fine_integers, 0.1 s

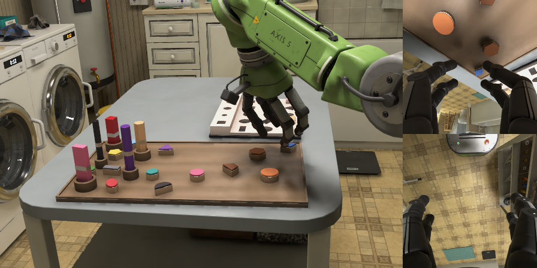R 388 -28 127, 0 0 -100, 0 100 0, 126, tips 18 -74 147, 18 74 147, -18 74 147, -18 -74 147. L 305 398 72, 28 -19 -94, 58 81 1, 40, tips 18 28 147, 18 -29 146, -18 -28 146, -18 27 146. Base. Camera -523 235 401, 87 33 -37, 34 -94 -5
38754,-2842,12706,-5,-31388,14,12610,1842,-7382,14668,1842,7363,14674,-1842,7363,14674,-1842,-7363,14674,30477,39787,7157,8583,26776,-1355,4009,1815,2757,14651,1842,-2852,14640,-1842,-2821,14636,-1842,2745,14621,0,0,0

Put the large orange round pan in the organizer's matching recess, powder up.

38749,-2848,12716,-6,-31405,-5,12610,1842,-7381,14668,1842,7362,14674,-1842,7362,14674,-1842,-7362,14674,25662,39140,6497,10124,26403,-1703,3989,1815,2797,14650,1842,-2864,14634,-1842,-2824,14630,-1842,2709,14625,2,13,-2
